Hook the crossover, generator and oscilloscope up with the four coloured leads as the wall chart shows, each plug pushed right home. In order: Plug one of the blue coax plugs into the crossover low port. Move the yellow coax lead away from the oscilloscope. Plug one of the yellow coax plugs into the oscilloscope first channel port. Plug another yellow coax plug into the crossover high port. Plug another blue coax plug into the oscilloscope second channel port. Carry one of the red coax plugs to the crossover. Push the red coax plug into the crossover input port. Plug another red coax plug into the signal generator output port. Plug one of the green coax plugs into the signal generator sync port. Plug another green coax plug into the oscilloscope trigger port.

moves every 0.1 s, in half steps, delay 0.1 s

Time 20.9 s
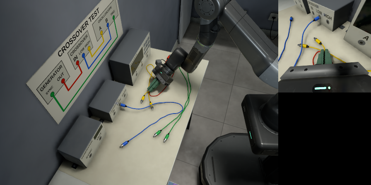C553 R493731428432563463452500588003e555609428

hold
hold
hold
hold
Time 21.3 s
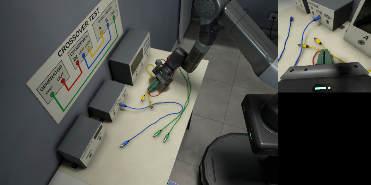C553 R493731428432563463452500588017e555609428

hold
R502494498500498502500
R501486496500494502500
R499478494500488500500
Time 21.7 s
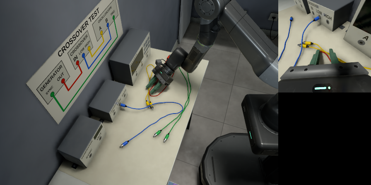C553 R493730428432563462451500587032e556608428

R496472491500480500500
R491472484500474502500
R485476478500468502500
R482482473502466500500
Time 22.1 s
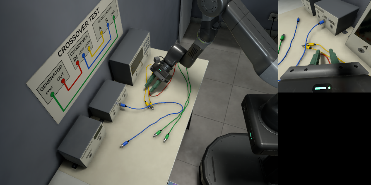C553 R491725426439563452438499578032e557607429

R480490473502464500500
R482496473500466500500
R487500478500470498500
R491502484500476500500
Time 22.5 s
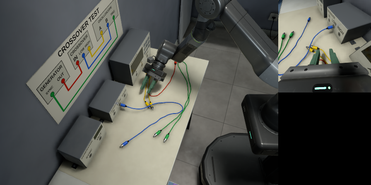C553 R486724420455564437419500558032e555611429

R494502489500482500500
R498502492500488500500
R499500494500494500500
R499500496500496500500
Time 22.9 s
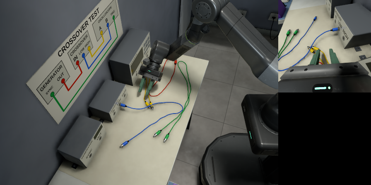C553 R485724418461564433413500550032e553613429

hold
hold
hold
R504506491500496500500
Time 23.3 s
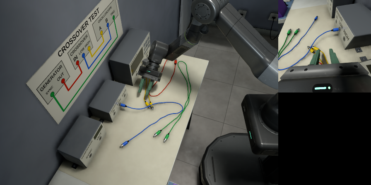C553 R485725418462564433413500549032e553614429

R505516483502490500500
R501524477504484499500
R499524476504484499500
R500522482504486497500
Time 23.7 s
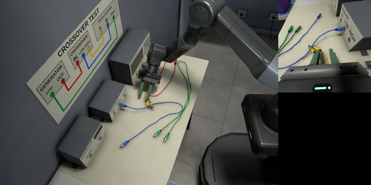C553 R485729414469565431408500540032e550617428

R505520487504488497500
R514512487504482499500
R523502485504476499500
R525498481504474499500
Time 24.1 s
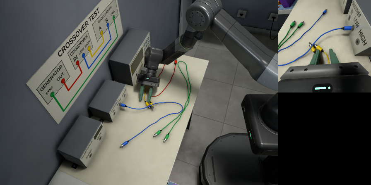C553 R488732412480567429404500527032e548620428

R520498478502476500500
R511500473500480500500
R505500473500482500500
R502498479500486500500
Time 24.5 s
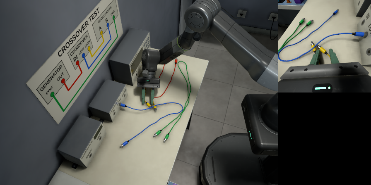C553 R490732406492568427401500511032e546620426

R499498486
R501498494500498500500
hold
hold
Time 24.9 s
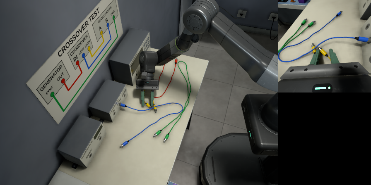C553 R490732405494568427400500508032e545620425

hold
R507500493504490501500
R510500488508482500500
R508498488508484500500
R505498493506492501500
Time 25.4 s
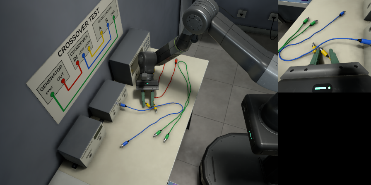C553 R491732404500571429400500500032e544620423

hold
R502498498500498500500
hold
R502498498
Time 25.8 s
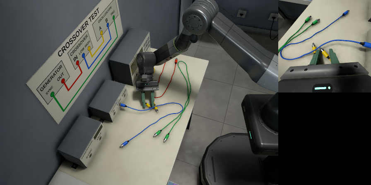C553 R491732403502572430400500497032e544619422

hold
hold
hold
R502498500500500500468
hold
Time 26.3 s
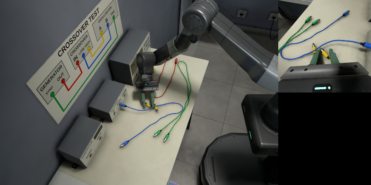C553 R491732403502572430400500497032e544619422

hold
hold
hold
hold
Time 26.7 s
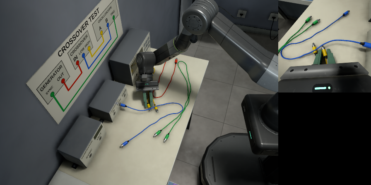C553 R491732403502572430400500497013e544619422

hold
hold
R502496500502504500500
R501492506502508500500
R500484512500514502500
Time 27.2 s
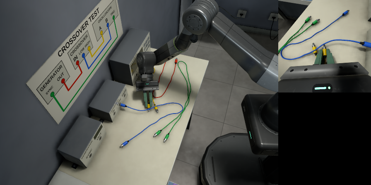C553 R491732404500572431400500500013e545618423

R500480520500520502500
R501476526500528502500
R502472530500534502500
R502472532500536502500
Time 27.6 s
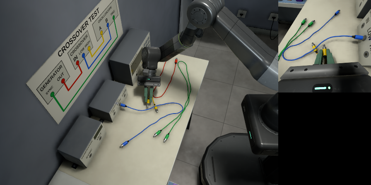C553 R491727410485572432402499520013e550612425

R503476534500538500500
R502480532498538500500
R502480530498538500500
R502482530498538500500
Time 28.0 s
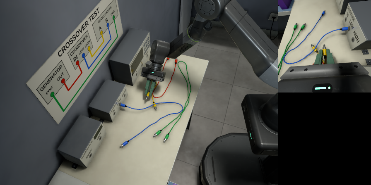C553 R491723417466571438412499547013e556606427

R504484530498538500500
R504488528498538498500
R504488528498536498500
R504490528498536500500
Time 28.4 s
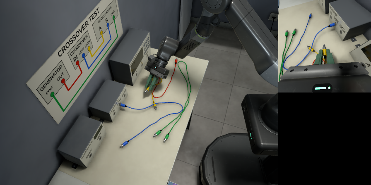C553 R492720424451570449428501569013e560601427

R502492528498538500500
R501494526498538498500
R501494526498538498500
R501494526498538498500
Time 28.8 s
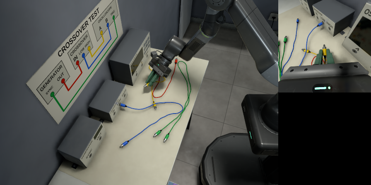C553 R492719430439570463451503587013e561598425

R501498526500538498500
R499500525500538498500
R499500525498538498500
R497502525498538498500
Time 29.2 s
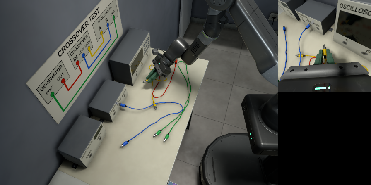C553 R492719436431570480477505597013e560596421

R495504526500538498500
R493506524500538498500
R491506524500538498500
R489508525500538498500
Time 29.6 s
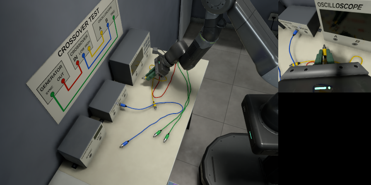C553 R490720442429571499505507600013e555596415

R488510523498538500500
R486510521498534500500
R487510517498530500500
R488510513498524500500
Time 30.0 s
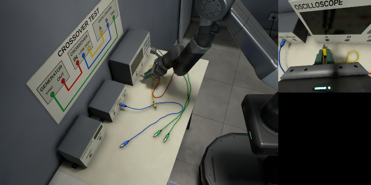C553 R487723447431571515530509595013e550597409

R491508508498518500500
R493504506498512500500
R496500503498506500500
R498498500498504500500
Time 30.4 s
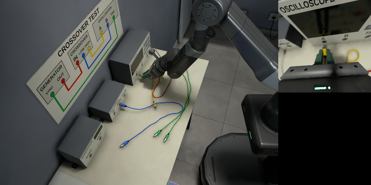C553 R485725448433571521539510591013e548599407

R500498500500502500500
R502498498
hold
hold
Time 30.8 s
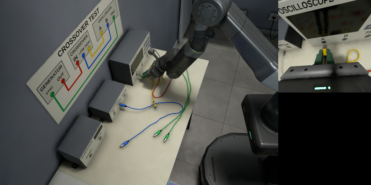C553 R485725449433571521540510591013e548599407

R498498500
R494498501
R491498504
R489498504
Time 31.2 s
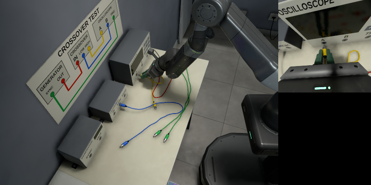C553 R484725449433571521540510591013e547599407

R487498505
R487498505
R491498504
hold
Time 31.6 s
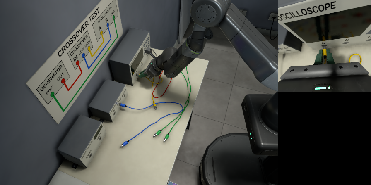C553 R482725450433572521540511591013e547600407

hold
R489498504
R483498508
R479500508
R481500508
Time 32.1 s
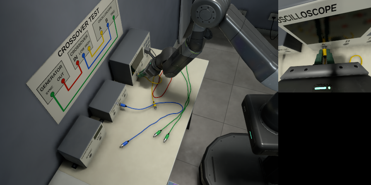C553 R480725451434572521540511591013e546601407

R479498508
hold
hold
R479498508
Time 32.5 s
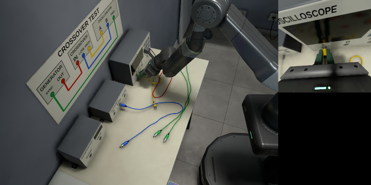C553 R480725451434573520540511591013e546601407

hold
R485498505
R493498504
R498498500
R502498498
R502498498
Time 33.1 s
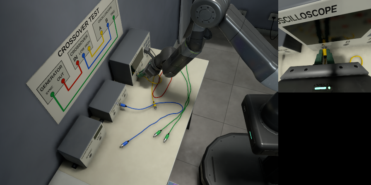C553 R480725451434572521540510591013e546600407

hold
hold
R502498500500500500519
hold
hold
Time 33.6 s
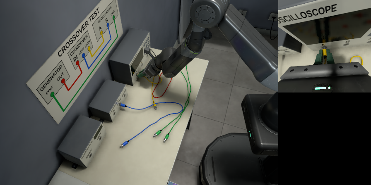C553 R480725451434572521540510591013e546601407

hold
hold
hold
R503496495500496502500
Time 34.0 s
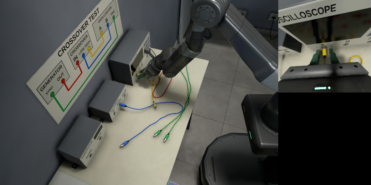C553 R480725451434572521540510591032e547601407

R507490494502492502500
R511484494504488501500
R514480489504482501500
R517476482505474503500
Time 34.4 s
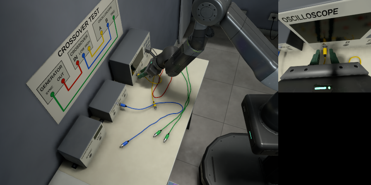C553 R482722449431571516531509595032e549599409

R520474476505468503500
R521476471503466504500
R520480467502464502500
R518482466502464502500
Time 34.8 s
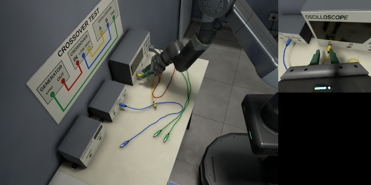C553 R486717444428569501507506600032e555595414

R516484466501464504500
R515490464501462504500
R515492462500462502500
R515494462502464502500
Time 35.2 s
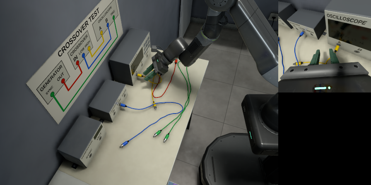C553 R489715436429568482480505598032e560594419

R515496462500464502500
R512498461500462502500
R512498461501462504500
R512500461501464504500
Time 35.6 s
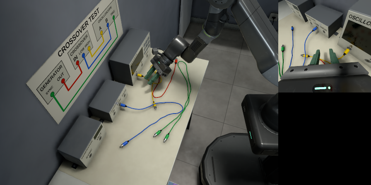C553 R492715427436567462451503587032e562595422

R513502463500464502500
R511502463500464502500
R511504463500464502500
R510506461500464502500
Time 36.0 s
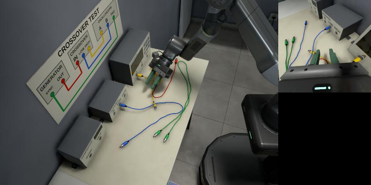C553 R494716421446567448432502573032e561598425

R511506463500464502500
R511508465498464502500
R511510465498464502500
R511512465500464502500
